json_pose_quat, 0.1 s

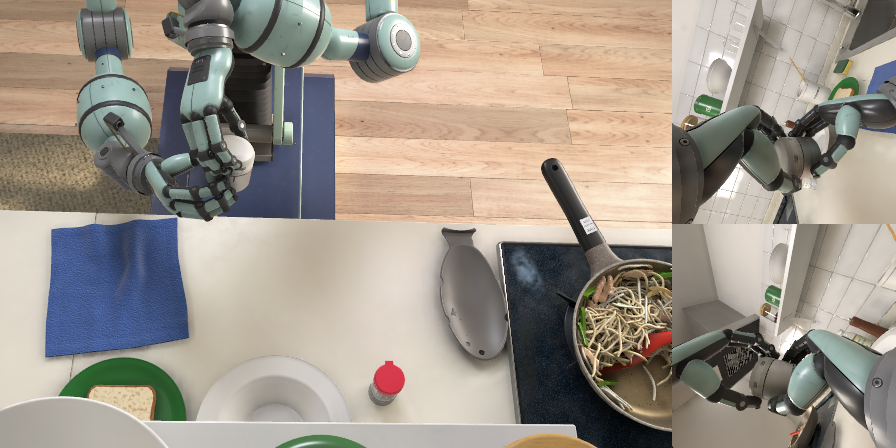R 612 34 230, -13 93 35, 95 1 32, 55, tips 15 13 124, 20 83 125, 4 83 125, -12 77 122. L 603 43 263, 46 45 -76, -88 35 -33, 59, tips 15 -9 125, 21 -83 126, 4 -82 125, -12 -78 122. Camera 1122 124 1112, -44 7 -90, 0 100 7
{"right": {"position": [0.612, 0.034, 0.230], "rotation": [0.514, -0.293, -0.488, -0.641], "gripper": 0.055, "thumb": [0.015, 0.013, 0.124], "index": [0.020, 0.083, 0.125], "middle": [0.004, 0.083, 0.125], "ring": [-0.012, 0.077, 0.122]}, "left": {"position": [0.603, 0.043, 0.263], "rotation": [0.341, -0.569, 0.747, 0.041], "gripper": 0.059, "thumb": [0.015, -0.009, 0.125], "index": [0.021, -0.083, 0.126], "middle": [0.004, -0.082, 0.125], "ring": [-0.012, -0.078, 0.122]}}

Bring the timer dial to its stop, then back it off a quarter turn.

{"right": {"position": [0.612, 0.034, 0.231], "gripper": 0.040, "thumb": [0.018, 0.048, 0.115], "index": [0.020, 0.061, 0.122], "middle": [0.005, 0.071, 0.123], "ring": [-0.012, 0.076, 0.122]}, "left": {"position": [0.602, 0.044, 0.264], "rotation": [0.370, -0.493, 0.787, 0.022], "gripper": 0.042, "thumb": [0.015, -0.023, 0.124], "index": [0.021, -0.076, 0.126], "middle": [0.004, -0.080, 0.125], "ring": [-0.012, -0.079, 0.122]}}
